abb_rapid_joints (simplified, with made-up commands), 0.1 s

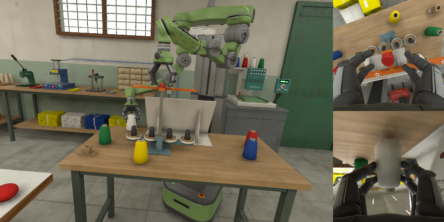R joints 47 -13 38 50 -155 99 -43, 466 -309 92, 58 57 -58, -70 72 1, 50, tips 18 -32 146, 18 34 146, -18 30 146, -18 -28 146. L joints -23 22 74 12 127 139 -109, 570 -7 366, 0 0 -100, 20 -98 0, 70, tips 18 43 147, 18 -43 147, -18 -43 147, -18 43 147. Torso joints 831. Base. Camera 1292 477 452, -82 -51 -25, -54 84 6
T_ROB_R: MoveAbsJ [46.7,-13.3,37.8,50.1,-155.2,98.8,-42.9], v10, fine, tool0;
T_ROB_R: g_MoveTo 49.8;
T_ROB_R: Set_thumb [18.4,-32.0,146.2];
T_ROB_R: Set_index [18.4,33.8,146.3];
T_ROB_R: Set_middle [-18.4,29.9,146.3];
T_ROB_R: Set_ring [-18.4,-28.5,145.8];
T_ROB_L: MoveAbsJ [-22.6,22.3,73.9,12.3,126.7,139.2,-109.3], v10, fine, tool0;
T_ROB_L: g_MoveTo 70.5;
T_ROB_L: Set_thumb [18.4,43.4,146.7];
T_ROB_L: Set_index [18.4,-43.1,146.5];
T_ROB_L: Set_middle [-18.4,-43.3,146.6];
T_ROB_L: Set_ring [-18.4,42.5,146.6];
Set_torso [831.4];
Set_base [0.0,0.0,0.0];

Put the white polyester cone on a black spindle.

T_ROB_R: MoveAbsJ [50.8,-18.6,42.5,55.2,-155.5,107.0,-42.2], v300, fine, tool0;
T_ROB_R: g_MoveTo 35.2;
T_ROB_R: Set_thumb [18.3,-14.6,141.5];
T_ROB_R: Set_index [18.4,8.2,139.4];
T_ROB_R: Set_middle [-18.4,5.3,138.6];
T_ROB_R: Set_ring [-18.4,-5.5,138.8];
T_ROB_L: MoveAbsJ [-22.6,22.9,73.9,12.9,125.1,141.4,-110.9], v50, fine, tool0;
T_ROB_L: Set_thumb [18.1,43.9,147.1];
T_ROB_L: Set_index [18.4,-43.5,146.7];
T_ROB_L: Set_middle [-18.4,-43.9,146.8];
T_ROB_L: Set_ring [-18.4,42.0,146.5];
